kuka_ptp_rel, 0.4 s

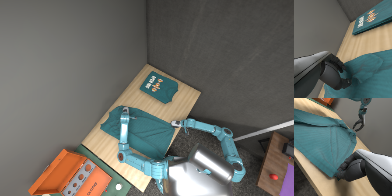R joints 68 16 -76 101 54 -62 10, 444 72 38, 0 1 -100, 35 94 0, 0, tips 15 38 125, 22 52 126, 4 51 127. L joints 29 53 1 94 43 -76 17, 544 507 86, 0 0 -100, -97 -26 0, 31, tips 15 -24 124, 21 -69 126, 4 -70 126. Torso joints 238. Base. Camera 108 293 1385, 42 3 -91, 2 -100 -2

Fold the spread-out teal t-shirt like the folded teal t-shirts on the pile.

R: PTP_REL {A1 -0.10, A2 -0.35, A3 -0.12, A4 -0.04, A5 -0.21, A6 -0.06, A7 0.19}
L: PTP_REL {A1 -0.82, A2 0.35, A3 0.66, A4 0.27, A5 0.38, A6 0.13, A7 -0.14}
L: GRIP(31.1)
SET_base({forward 1.9, left -0.6, turn_left -0.20})
